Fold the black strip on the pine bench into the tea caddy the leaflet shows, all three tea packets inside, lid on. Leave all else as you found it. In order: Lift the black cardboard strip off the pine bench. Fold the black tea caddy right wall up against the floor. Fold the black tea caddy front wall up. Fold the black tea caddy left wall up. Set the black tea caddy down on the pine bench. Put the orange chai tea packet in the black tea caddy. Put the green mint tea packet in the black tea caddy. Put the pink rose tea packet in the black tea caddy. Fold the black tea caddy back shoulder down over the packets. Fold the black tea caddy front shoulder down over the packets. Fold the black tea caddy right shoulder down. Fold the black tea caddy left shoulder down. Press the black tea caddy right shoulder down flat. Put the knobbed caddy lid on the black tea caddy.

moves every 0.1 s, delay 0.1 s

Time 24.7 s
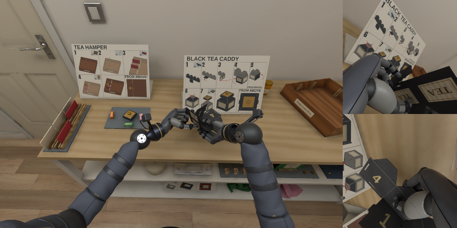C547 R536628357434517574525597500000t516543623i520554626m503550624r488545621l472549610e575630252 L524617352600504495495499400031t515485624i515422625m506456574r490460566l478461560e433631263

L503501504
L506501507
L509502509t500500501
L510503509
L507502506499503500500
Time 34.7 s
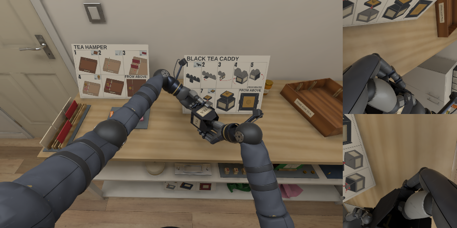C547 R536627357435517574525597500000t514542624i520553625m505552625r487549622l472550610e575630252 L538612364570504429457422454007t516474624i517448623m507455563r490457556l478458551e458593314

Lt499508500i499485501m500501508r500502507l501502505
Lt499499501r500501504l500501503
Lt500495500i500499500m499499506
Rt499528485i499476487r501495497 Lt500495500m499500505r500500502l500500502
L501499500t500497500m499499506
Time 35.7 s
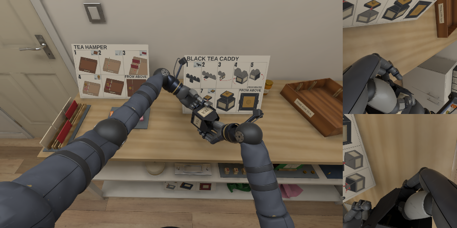C547 R536627357435517574525597500000t514542623i520553625m505551625r488549622l472550610e575630252 L538611364570504429457422454022t515479624i516428625m506456577r490459565l478460559e459592314

L492476506500491501500t500499500m500500498
L481478505501486504500t500495499i500503500m500500497l501500500
L470485503502481507500t500490498i500508499m500501497r500500498l500500498
L458497501504479510500t500498500i500501500m500500498r500501500l500500499
L451507500505478513500t500503501l500500501
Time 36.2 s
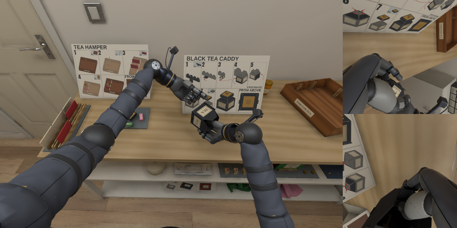C547 R535627357434517574525597500000t514542623i520553625m505551625r488549622l472550610e575630252 L531601368583510446473421445016t515474624i516431625m506457575r490459565l479461559e446598311

L447513500506478514500i499496501l500500501
R500499500500499500500t500528486r501496498 L447515501506478515500r500500501
R496497501502496498500 L447516501506478516500
R490495503504492495500 L447516501506478516500
R482491505507485492500e516492514 L447516501506477515500
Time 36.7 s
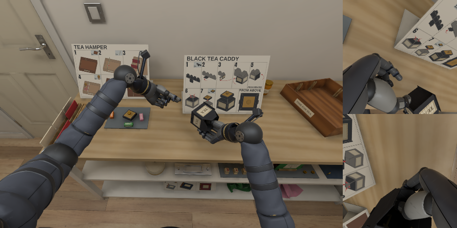C547 R535627357433517572527596502000t515542624i520553625m505551625r488549622l472550610e576630253 L503609369591538486521427435020t515477625i515428626m506456574r490460566l479461560e420605299

R477488507510480489500e519489520 L448516501506477515500
R474488507511477487500e514488523 L449517501506478516500
R472488507512475486500 L449517501506478516500
R473491506513474486500 L449517502506477516500
R474493505513475486500 L449518502506477516500e486499487
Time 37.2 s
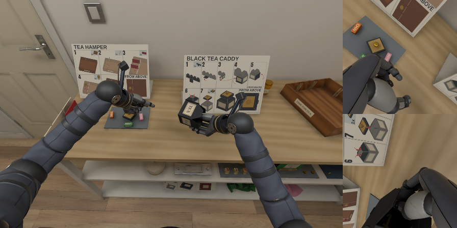C547 R523622359416521550539588528000t515542624i520553625m505551625r488549622l472550610e582625263 L476617370576561524562444445020t515477625i515428626m506456574r490460566l479461560e404605288

R476495504514476486500 L450519502506477516500e489499489
R477496503514475486500 L450519502506477517500e493501490
R479498503514475486500 L450519503506477517500e498504492
R480499503515476487500 L450520503506477516500e500505494
R482501502515477487500 L453520503506477515500e503505497
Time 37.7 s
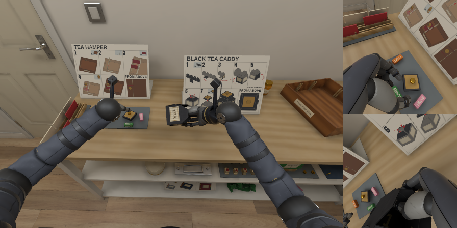C547 R508620360408538511534562570000t515542624i520553625m505551625r488549622l472550610e585617275 L444628372532573560595476478020t515477625i515428626m506456574r490460566l479461560e399605281

R483502502516477486500 L457518503505479514500e505505500
R485504503516477486500 L468513503504485511500
R487505503516477486500 L479509502502490507500
R489506503516477486500 L490505501501494504500
R490508504517477486500
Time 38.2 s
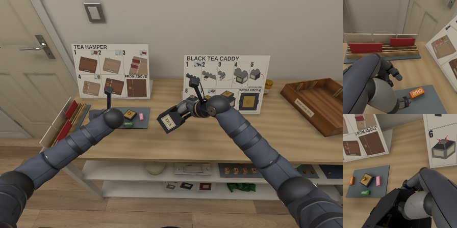C547 R499622360421561488509531595000t515542624i520553625m505551625r488549622l472550610e586610284 L422636373495571570600499508020t515477625i515428626m506456574r490460566l479461560e400607280

R492509505517477486500
R494511506517478485500
R496512507518478485500
R498513508518478486500
R500513509518478486500
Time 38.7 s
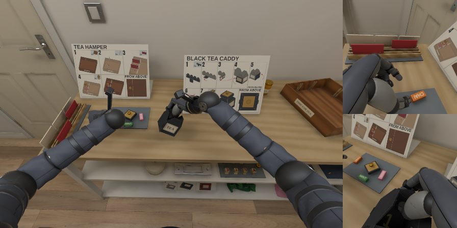C547 R496629363448584483471502596000t515542624i520553625m505551625r488549622l472550610e584603291 L422636374493571570599500510020t515477625i515428626m506456574r490460566l479461560e401608281

R501513511518479485500
R503510512518479485500
R504505513517479485500t501527486m500493496r500496498e498484511
R505501513516481486500e501481511
R506502511514485488500e500485509
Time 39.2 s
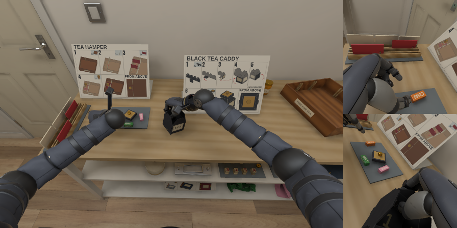C547 R498635370477597499433485573000t515542624i520553625m505551625r488549622l472550610e582596297 L422636374493571570599500510020t515477625i515428626m506456574r490460566l479461560e401608281

R505509507509490492500
R502517504505494496500
R501517502
R500513500i499477488
R500507499
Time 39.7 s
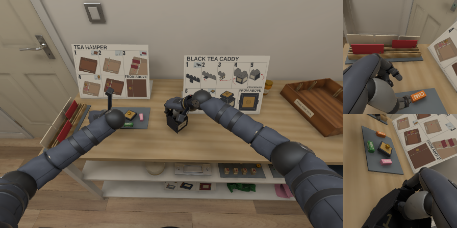C547 R500641374489599511420485558000t515542623i520553625m504551625r487549621l472550610e580594299 L422637374493571570599500510020t515477625i515428626m506456574r490460566l479461560e401608281

R500503499
hold
hold
R500503500t500524489i499479489m500494497r501497499 L500505503500499500500t500499500i500501500
R500508500t499520492i499482491m500495498r501498499 L500512508500497500500
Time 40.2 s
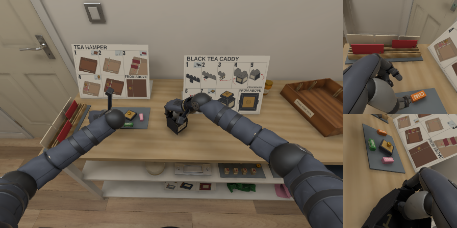C547 R500643374489599511420484558000t515542623i520553625m504551625r487549621l472550610e580595298 L422637374492571570599500511020t515477625i515428626m506456574r490460566l479461560e401608281

R500513500t499517493i499484492m500496498 L502521515500495500500
R500515500t499512496i499489496m501497499r500498499 L502528519500493500500
R500514500t500505498i498497499m500499499r500499500 L501528519500494500500
R500510500t500501500i498502501m500501500r500500499l500501500 L501525516500495500500t500495500i500505500
R500504500t500499500i500503500m500502500r500502500l500503500 L500517511t500488500i501513500
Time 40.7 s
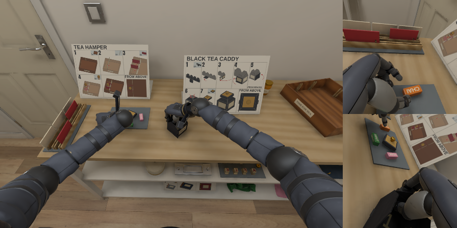C547 R500650374489599511420485558000t515540624i521553625m504552625r487550622l472550610e578597297 L421650382486571569598500520019t515476625i515429626m506456574r490460566l479461560e411612286

R500502500t500498500i500503500m500503500r500504500l500504500 L499510507t500490500i501511500e505499506
Rt500497499i500504499m500504499r500505500l500505500 L499504503t500494498i500506498r500500499
Rt500489500i500510500m500512500r500516501l500514500 L499501501t500490497i501510497m500500497r500500497l500500498
R501498500t500491500r500513500l500512500 L500501500t501485495i502514495l501500497
R501496500r501509500l500508500 Lm500500497r500500497
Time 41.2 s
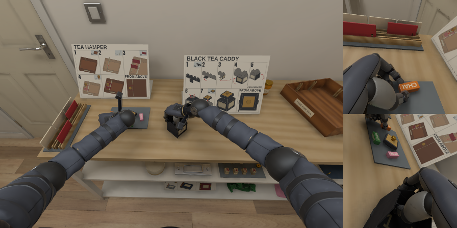C547 R500651374489599511420484558013t515533624i521561625m504561625r487561622l472560610e577598297 L421654385484571569598500522005t515468624i515439625m506456572r490460564l478461559e415612289

R500491500l501505500 Lm500500497r500500497l501499497
R500484500t500499500 L500499500m500500497r500500497
R501473500 L500493500m500500497r500500497l500500498
R503466499500501501500t500496500i500503500m500503500r500503500l500504500 L501485500m500500497r500500497l500500498
R512466496500505503500t500488500i500512500m500512500r500510500l500511500 L505475499499503501500
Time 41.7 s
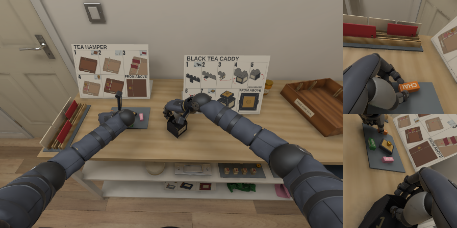C547 R500641374489599511420484558022t515529624i521565626m504565625r488566622l473568610e580595298 L421652385485571569598500522004t515467624i516439625m506456568r491460560l479460555e415611289

R525471492500511506500t500480500i500520500m500515500r500517500l499520500e533496489 L512469497497507502500m500500497r500499498l500499498
R540482488499518510500t500475500i500525499m500521500r500523500l500520498 L523466495495514505500
R551491485500522513500t500476500i500522500m500524500r500519500l500519495 L535466493492520507500m500500497l500499498e490489506
R557496482500525515500t500483500m500520500r500517499 L545469492490525509500m500499498r499499499e492488509
R558497482500526515500t500490500i500506501r500512499 L549473491489529510500e496488510
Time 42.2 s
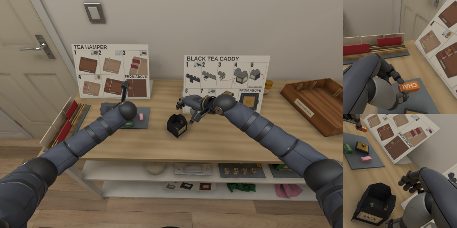C547 R519630369476596516445473579081t515499625i521596626m504594626r488592622l473592608e598596289 L434635383495577564600509497004t515467624i516439625m506456564r491459558l478459552e410607290

R558498482500526515500i500504500l499507497 L551478490488531510500e500488511
R558498482500526515500 L552481490487531511500m500500499r500499499l500499499e504488514
R558499482499527514500 L554484491487531511500e509489517
R558499482499527514500l500502499 L554486491487531510500e512489518
R558499482500526515500 L555490491488531510500e515488518
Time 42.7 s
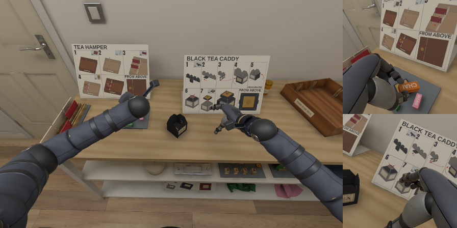C547 R550628360462587531498465594094t515492624i521601626m504601626r488602621l472600604e616605261 L463625378510590542578519440005t515467624i516439625m506455563r490458556l478458551e411601298

R558498482500526515500 L555493491488532510500
R558498482500527514500 L555496491487532510500
R557499482500527514500 L554500491487531510500
R557500482500527515500 L552504491488530510500e528489518
R558500482500527515500 L549506492489527509500e528489516
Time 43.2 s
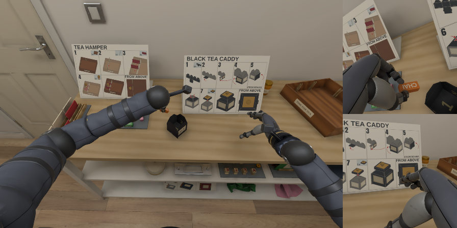C547 R582626352460576551551472581094t515492624i521601626m504601626r488602621l472601604e620610236 L493623372507599512527510404005t515467624i516439625m506455562r490458556l478458551e423596308

R558500482499527514500 L537506494492521507500e524492511
R556499482499527514500 L524505496495514504500e516495506
R553499483500526514500 L511503498
R549500484500524513500 L503501499499502500500
R538501487499518510500 L499500500
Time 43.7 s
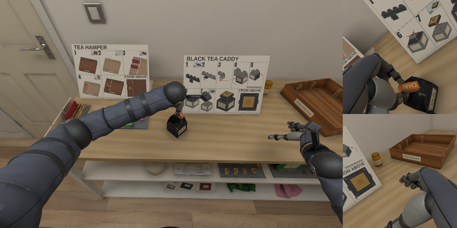C547 R612624344470566569588492547094t515492624i521601626m504601626r488602621l472601604e614614222 L508626370500600500499500400005t515467624i516439625m506455562r490458556l478458551e433592314

R525501492499512507500
R513502496500507503500
hold
hold
hold
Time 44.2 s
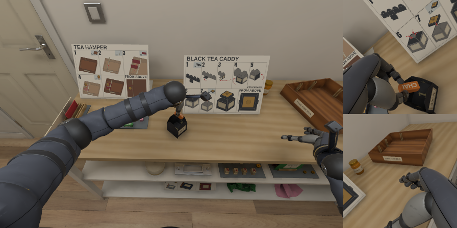C547 R622624341476564573595500532094t515492624i521601626m504601626r488602621l472601604e611617220 L508626369500600500499500400005t515467624i516439625m506455562r490458556l478458551e433592313

R500500500 L500507500500499500500
L500515500500498500500
L500524499500498500500
L500530498500498500500
L500531496
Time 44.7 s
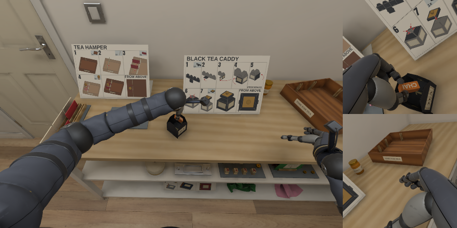C547 R622624341476564573595500532094t515492624i521601626m504601626r488602621l472601604e611617220 L508634369500600500501500400005t515467624i516439625m506455562r490458556l478458551e434594312

L500527495t501489497i501510497r500499500
L500521496t500496499i500503499
L500515498t500501500i500499500r500501500
L500510499t500502500i500498500r500501500
L500504500t500504500i500497500
